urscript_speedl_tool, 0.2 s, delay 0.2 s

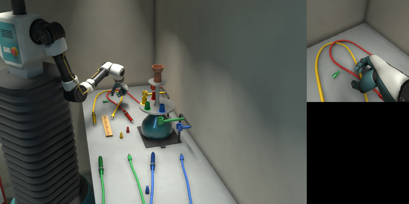R -237 840 1807, -48 87 7, 68 32 66, 32, tips 15 23 124, 24 70 125, 6 70 125, -10 40 66, -22 39 60. Base. Camera 922, 0 44 90, 100 -1 0

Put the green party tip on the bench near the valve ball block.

speedl(in_tool([0.052, -0.006, 0.055, 0.04, -0.37, -0.92]), a=5)
rq_move(170)
set_thumb([0.000, 0.000, 0.000])
set_index([0.000, 0.000, 0.000])
set_middle([0.000, 0.000, 0.000])
set_ring([0.000, 0.000, 0.000])
set_little([0.000, 0.000, 0.000])
set_base([0.000, 0.000, 0.00])
